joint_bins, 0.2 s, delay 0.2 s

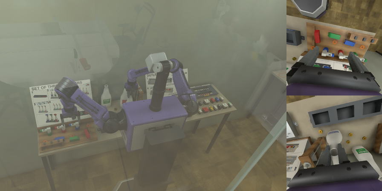R joints 122 3 41 85 -27 -65 68, 521 -31 204, 0 0 -100, -3 100 0, 25. L joints 161 41 -22 119 -40 -41 19, 374 442 171, 0 0 -100, -3 100 0, 94. Torso joints 823. Base. Camera -717 455 1361, 68 -33 -65, -34 -93 12

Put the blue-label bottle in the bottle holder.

109 144 159 129 105 101 150 0 128 128 128 128 128 128 128 255 128 128 128 128
